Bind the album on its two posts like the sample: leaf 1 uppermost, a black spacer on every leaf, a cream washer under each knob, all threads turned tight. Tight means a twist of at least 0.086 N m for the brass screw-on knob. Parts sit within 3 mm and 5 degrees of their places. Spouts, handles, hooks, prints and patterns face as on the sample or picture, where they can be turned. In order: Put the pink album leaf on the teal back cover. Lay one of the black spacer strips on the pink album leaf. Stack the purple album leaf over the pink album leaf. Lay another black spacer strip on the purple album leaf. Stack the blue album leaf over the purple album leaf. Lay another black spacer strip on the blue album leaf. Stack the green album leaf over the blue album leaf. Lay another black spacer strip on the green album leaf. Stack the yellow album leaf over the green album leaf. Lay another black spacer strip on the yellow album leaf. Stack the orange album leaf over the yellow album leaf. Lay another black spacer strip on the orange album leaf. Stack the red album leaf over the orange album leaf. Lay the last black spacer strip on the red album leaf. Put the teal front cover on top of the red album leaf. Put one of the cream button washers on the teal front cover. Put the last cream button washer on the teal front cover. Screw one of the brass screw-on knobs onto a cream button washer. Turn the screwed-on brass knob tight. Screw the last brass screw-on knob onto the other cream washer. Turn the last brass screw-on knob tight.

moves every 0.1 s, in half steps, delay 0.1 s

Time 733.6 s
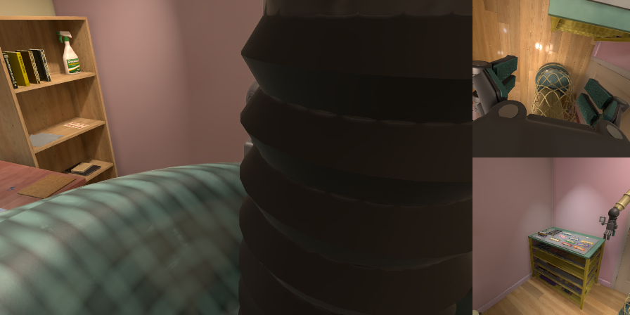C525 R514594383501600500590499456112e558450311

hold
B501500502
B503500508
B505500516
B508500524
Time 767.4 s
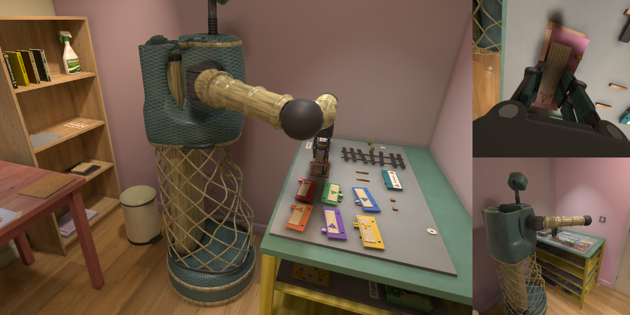C525 R595640549500600500595500468031e544563440

R500546502e503526505
R500528502e500520502
R498514501e498510500
hold
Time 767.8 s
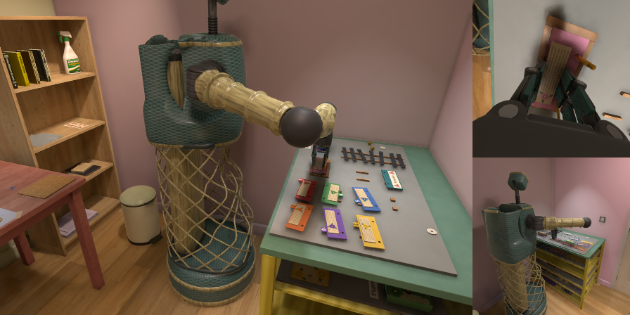C525 R594648549500600500595500468031e544568441

R500500500
hold
hold
hold
R500500502500500500510
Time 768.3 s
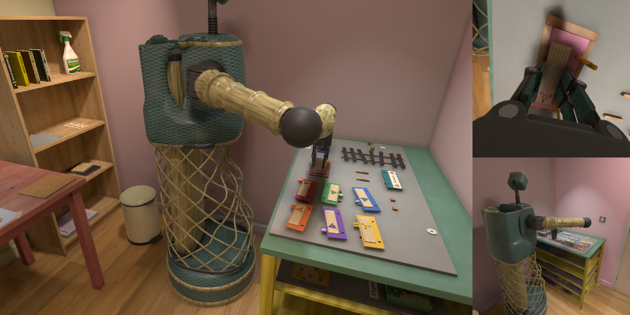C525 R594649549500600501595500468031e544569441

R500500502500500500507
hold
hold
R500492500
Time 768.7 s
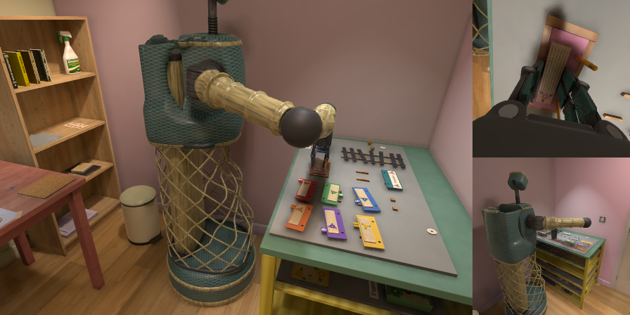C525 R594649549500600501595500468038e544569441

R500480500
R500462500
R500438502e499472498
R505426505e502468500
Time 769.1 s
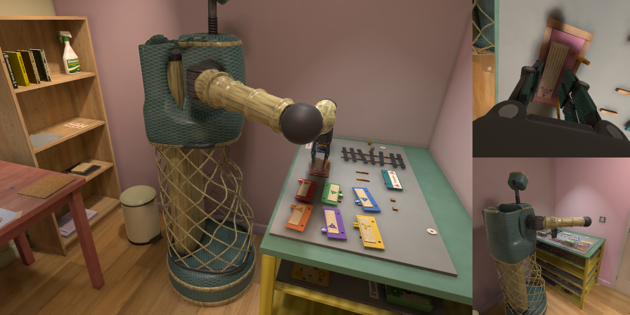C525 R594643549500600501595500468038e544566440

R514426512e514462510
R527440523e528470521
R543458535
R559474545500498500500
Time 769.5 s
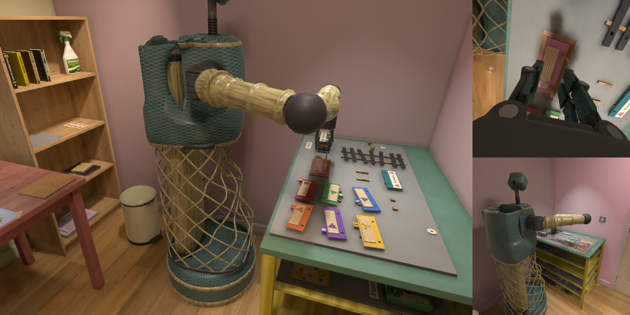C525 R597630551500600501595500468038e547559442

R571490555500496500500e562496557
R577496562500494500500e567504564
R581500563500494500500e567506570
R581502563499496498500e564502574
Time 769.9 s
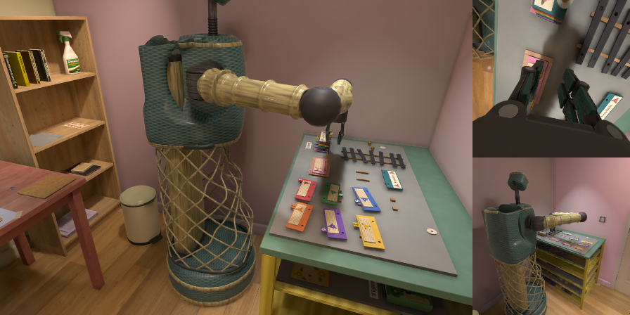C525 R614626564499600500596501471038e560557454

R579508563499496498500e559508570
R572516557500496498500e550512566
R560532548500496498500e541514558
R545552536
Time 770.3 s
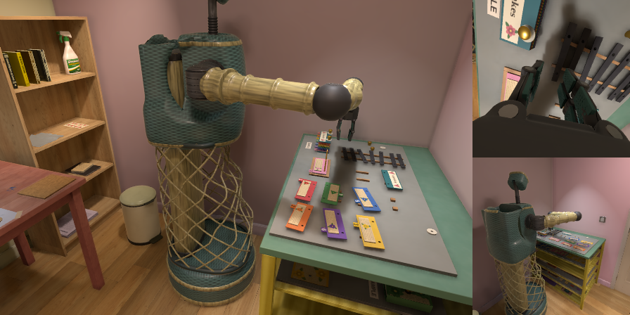C525 R630629577499600500597501474038e572558469

R532562522e518536529
R518558511e508538516
R505546503
R500528502
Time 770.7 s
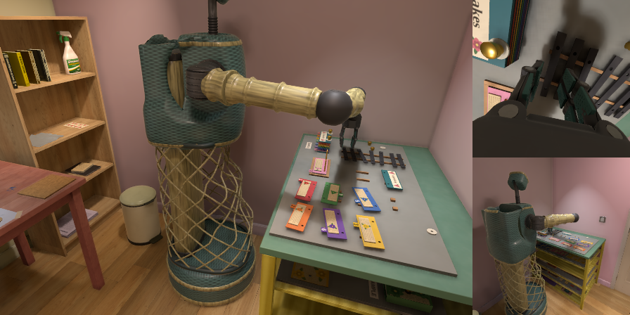C525 R636641582499600500597500475038e577565477

hold
hold
hold
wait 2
R498500500
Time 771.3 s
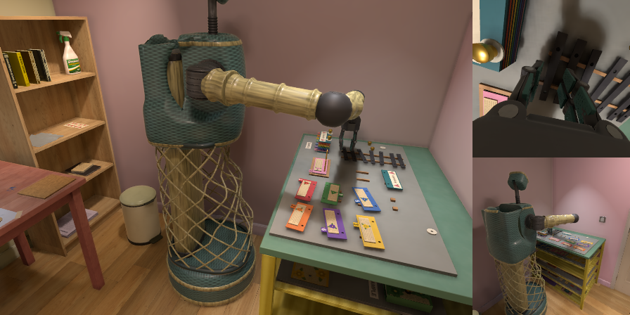C525 R636643582500600500597500475038e577566477

hold
hold
R500500500
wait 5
R500504502500500500487
R501508504
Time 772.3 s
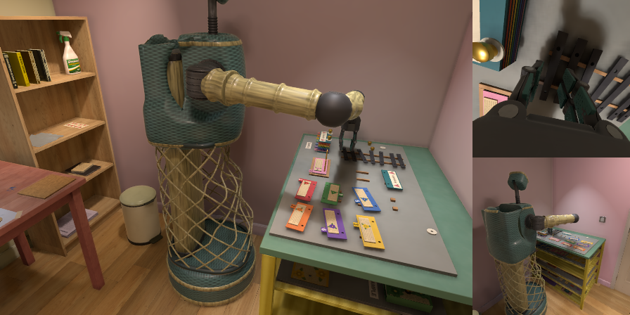C525 R636643581500600500597500475038e577566477

R501514504500498500500
R500518506
R501522504e501518504
R501520502
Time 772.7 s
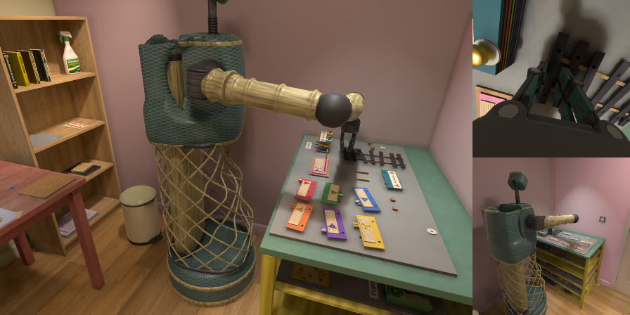C525 R636646582500600500597500476025e578567478

R500516500
R500510500
hold
hold
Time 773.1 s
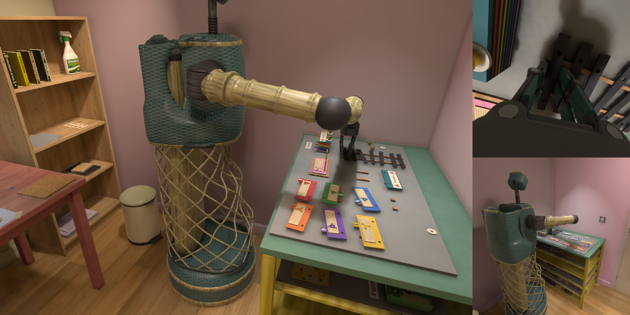C525 R636650583500600500597500476025e578570479

hold
R500500500500500500483
hold
hold
hold
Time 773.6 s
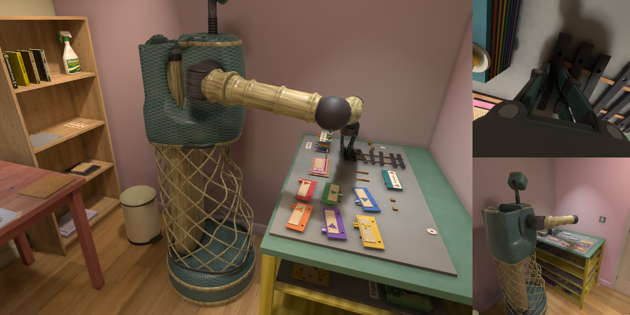C525 R636650583500600500597500476017e578570479

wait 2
R500486500e499498496
R500468500e499492496
R498440500e498470491
R495418497e496456491
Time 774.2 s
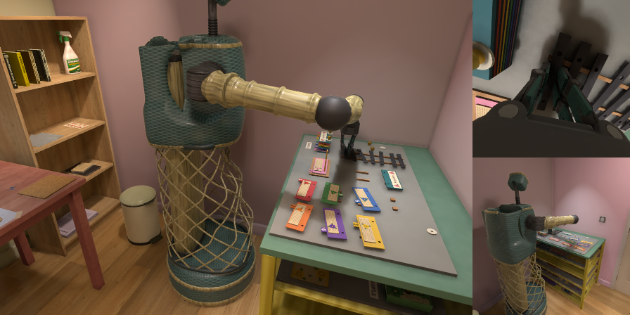C525 R636647582500600500597500475017e578570478

R483420487e489458479
R475430475500502500500e481462469
R459454459500504502500
R446466443500506502500e458482438
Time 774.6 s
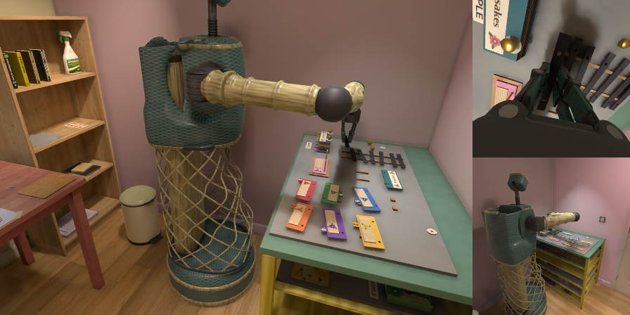C525 R633631580501600500597499475017e575561474

R432486432500506502500
R426496426500506500500e435496422
R422502423500506502500e430502419
R423502421500506502500e424502424
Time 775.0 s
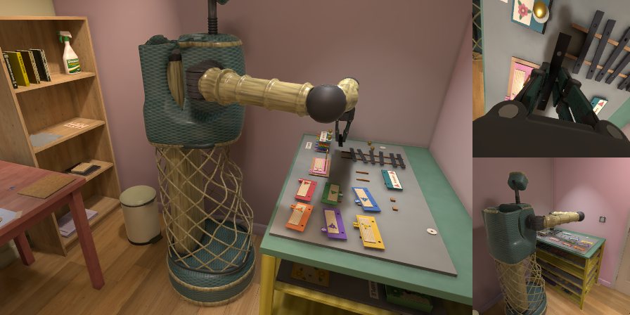C525 R620626566501600500596499471017e564558458

R430506427e427500430
R435518439500502502500e434510442
R459518459e456508462
R478526480
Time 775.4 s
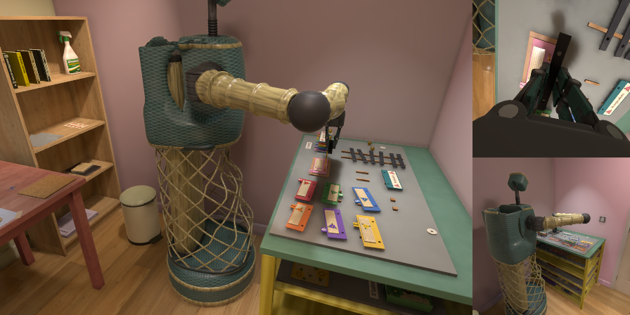C525 R604627550501600500595499468017e548558443

R493516494
hold
R500500502
hold
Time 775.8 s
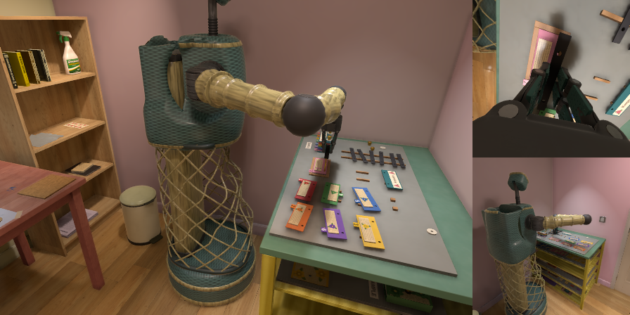C525 R602631547500600500595500468017e545560441

hold
hold
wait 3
R501500502
hold
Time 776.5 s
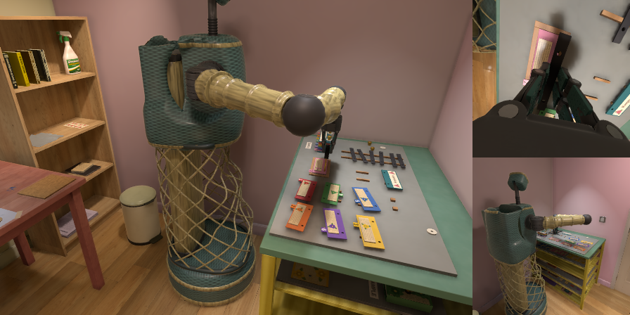C525 R602631547500600500595500468017e545560441

hold
hold
R500506500
R502512500
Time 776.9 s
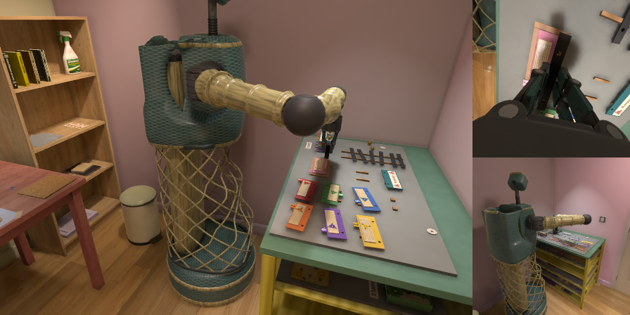C525 R602631548500600500595500468017e545560441

R501518502
R500522502
R500526500
R500528500e501518502
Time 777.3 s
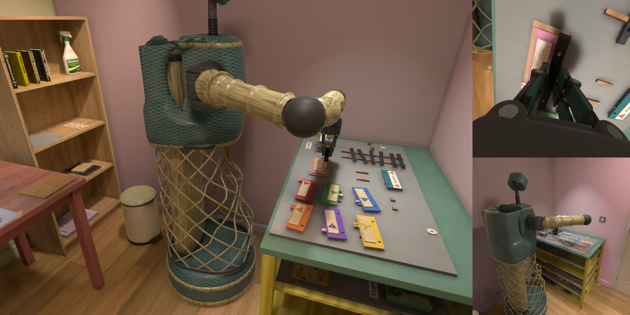C525 R602635548500600500595500468017e546561442

R500530500e500520500
R500532500e500518500
R500530500e501514502
R500530500e501514502
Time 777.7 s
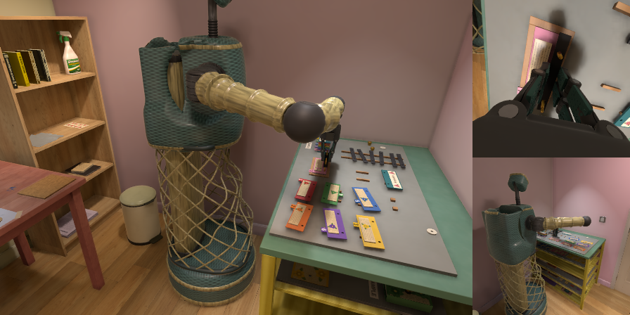C525 R602642547500600500595500468017e546565442

R500528500e500518502
R500522500
R500512502
R500506502
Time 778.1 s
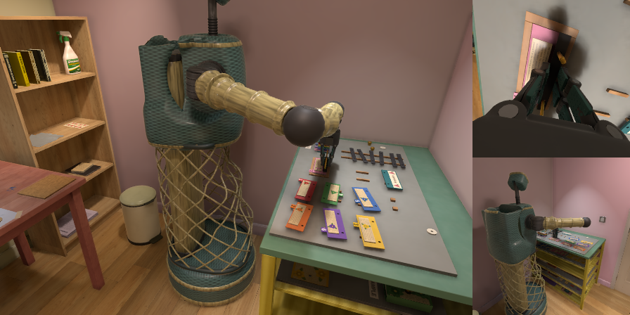C525 R602648547500600500595500468017e546568442

hold
hold
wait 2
R500498500500500500526
hold
